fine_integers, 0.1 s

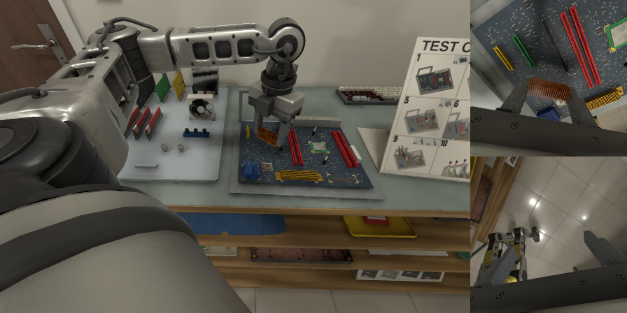R 334 -439 272, 0 0 -100, 0 -100 0, 110. L 423 279 69, 0 1 -100, 4 -100 -1, 59. Base. Head 46 45. Camera 96 59 373, 49 51 -70, 72 -69 0
33366,-43882,27221,31404,6,3,11000,42332,27903,6933,-31356,-612,72,5868,0,0,0,8089,7789

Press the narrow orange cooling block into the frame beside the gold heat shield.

33330,-43904,27188,31412,4,3,11000,43509,23492,7335,-31249,-3350,-20,4868,-1,-6,-3,8069,7787
